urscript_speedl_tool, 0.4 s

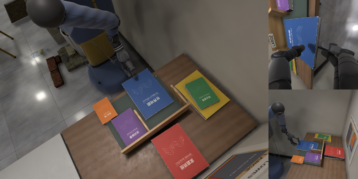R -109 946 564, 38 73 -56, -40 68 61, 54, tips 0 -39 177, 15 38 178, -15 38 178. Base. Camera 992, -9 90 43, 99 10 0

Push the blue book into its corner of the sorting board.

speedl(in_tool([0.060, -0.049, -0.064, -0.25, -0.25, -0.30]), a=5)
rq_move(184)
set_thumb([0.000, 0.010, 0.000])
set_index([0.000, -0.012, 0.000])
set_middle([0.000, -0.012, 0.000])
set_base([0.000, 0.000, 0.000])
